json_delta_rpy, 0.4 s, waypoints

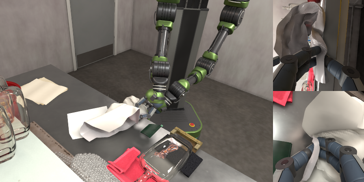R 677 -450 824, 26 -69 -68, -52 -69 50, 0, tips 0 -7 146, 12 4 148, -12 3 146. L 577 -410 764, 42 -91 -1, 0 1 -100, 0, tips 0 5 146, 12 -4 148, -12 -5 147. Camera 1350 -570 1403, -83 13 -55, 11 99 7

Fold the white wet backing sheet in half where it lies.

{"right": {"position": {"x": 0.1, "y": 0.0, "z": -0.2}, "thumb": {"thumb_x": 0.0, "thumb_y": 15.4, "thumb_z": -7.4}, "index": {"index_x": 0.0, "index_y": -13.9, "index_z": -6.8}, "middle": {"middle_x": 0.0, "middle_y": -9.0, "middle_z": -4.2}}, "left": {"position": {"x": 0.5, "y": -0.2, "z": -0.2}, "rotation": {"roll": 0.0, "pitch": 0.0, "yaw": 0.1}, "thumb": {"thumb_x": 0.0, "thumb_y": -15.0, "thumb_z": -7.3}, "index": {"index_x": 0.0, "index_y": 13.6, "index_z": -5.9}, "middle": {"middle_x": 0.0, "middle_y": 10.7, "middle_z": -5.1}}}
